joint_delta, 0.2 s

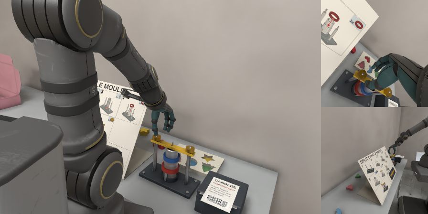R joints 9 -14 6 138 -30 24 47, 406 -48 973, -1 0 -100, 90 -44 -1, 36, tips 12 15 104, 17 64 105, 4 64 105. Torso joints 525. Base. Camera -250 -199 1313, 91 22 -36, 26 -96 7

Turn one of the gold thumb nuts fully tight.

R386484308509661455167499t500499500i500500500m500500500 B500500500
